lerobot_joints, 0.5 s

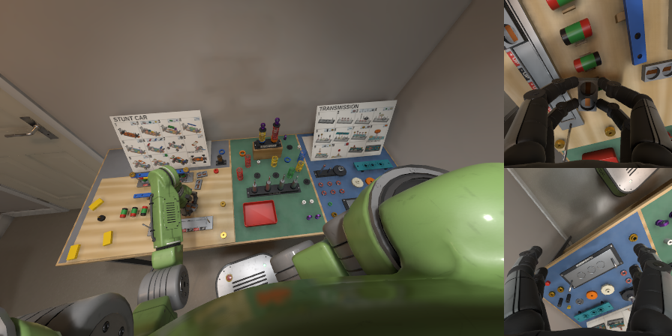R joints 85 -29 84 60 114 155 -18, 112 -566 178, 0 0 -100, 68 73 0, 126, tips 18 -74 147, 18 74 147, -18 74 147, -18 -74 147. L joints -3 -23 57 70 134 130 -76, 444 173 60, 1 -1 -100, 85 -53 1, 25, tips 18 20 146, 18 -20 146, -18 -20 146, -18 20 146. Torso joints 779. Base. Camera 99 -22 793, 52 -16 -84, -29 -96 0
{"right_j1.pos": 85.2, "right_j2.pos": -28.7, "right_j3.pos": 83.9, "right_j4.pos": 60.3, "right_j5.pos": 114.1, "right_j6.pos": 154.8, "right_j7.pos": -18.1, "right_grip.pos": 100, "right_thumb_x.pos": 18.4, "right_thumb_y.pos": -73.8, "right_thumb_z.pos": 146.7, "right_index_x.pos": 18.4, "right_index_y.pos": 73.6, "right_index_z.pos": 146.7, "right_middle_x.pos": -18.4, "right_middle_y.pos": 73.6, "right_middle_z.pos": 146.7, "right_ring_x.pos": -18.4, "right_ring_y.pos": -73.7, "right_ring_z.pos": 146.7, "left_j1.pos": -3.3, "left_j2.pos": -23.3, "left_j3.pos": 57.2, "left_j4.pos": 70.3, "left_j5.pos": 133.5, "left_j6.pos": 130.3, "left_j7.pos": -75.7, "left_grip.pos": 20, "left_thumb_x.pos": 18.4, "left_thumb_y.pos": 20.2, "left_thumb_z.pos": 145.9, "left_index_x.pos": 18.4, "left_index_y.pos": -20.4, "left_index_z.pos": 145.7, "left_middle_x.pos": -18.4, "left_middle_y.pos": -20.3, "left_middle_z.pos": 145.7, "left_ring_x.pos": -18.4, "left_ring_y.pos": 20.3, "left_ring_z.pos": 145.7, "t1.pos": 779.1, "forward.pos": 0.0, "left.pos": 0.0, "turn_left.pos": 0.0}

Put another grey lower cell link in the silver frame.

{"right_j1.pos": 85.2, "right_j2.pos": -28.7, "right_j3.pos": 83.8, "right_j4.pos": 60.3, "right_j5.pos": 114.1, "right_j6.pos": 154.8, "right_j7.pos": -18.0, "right_grip.pos": 100, "right_thumb_x.pos": 18.4, "right_thumb_y.pos": -73.8, "right_thumb_z.pos": 146.7, "right_index_x.pos": 18.4, "right_index_y.pos": 73.6, "right_index_z.pos": 146.7, "right_middle_x.pos": -18.4, "right_middle_y.pos": 73.6, "right_middle_z.pos": 146.7, "right_ring_x.pos": -18.4, "right_ring_y.pos": -73.6, "right_ring_z.pos": 146.7, "left_j1.pos": 11.2, "left_j2.pos": -33.7, "left_j3.pos": 57.7, "left_j4.pos": 79.8, "left_j5.pos": 132.6, "left_j6.pos": 130.8, "left_j7.pos": -70.4, "left_grip.pos": 7, "left_thumb_x.pos": 18.4, "left_thumb_y.pos": 8.0, "left_thumb_z.pos": 141.7, "left_index_x.pos": 18.4, "left_index_y.pos": -4.3, "left_index_z.pos": 139.7, "left_middle_x.pos": -18.4, "left_middle_y.pos": -4.2, "left_middle_z.pos": 139.7, "left_ring_x.pos": -18.4, "left_ring_y.pos": 3.2, "left_ring_z.pos": 139.6, "t1.pos": 779.1, "forward.pos": -0.1, "left.pos": 0.2, "turn_left.pos": 0.0}
